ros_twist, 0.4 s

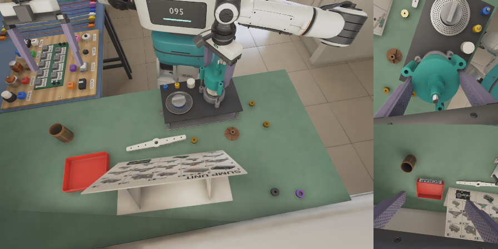R 418 -321 1124, 46 14 -88, -30 95 0, 128. L 277 166 996, 0 0 -100, -64 -77 0, 87. Base. Camera 769 166 1572, -43 -11 -90, -18 98 -3

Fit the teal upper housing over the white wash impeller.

right_twist: {linear: {x: 0.000, y: 0.000, z: 0.000}, angular: {x: 0.00, y: 0.00, z: 0.00}}
right_gripper: {position: 0.128}
left_twist: {linear: {x: 0.002, y: -0.001, z: -0.024}, angular: {x: 0.00, y: 0.00, z: 0.00}}
left_gripper: {position: 0.075}
cmd_vel: {linear: {x: 0.000, y: 0.000}, angular: {z: 0.000}}
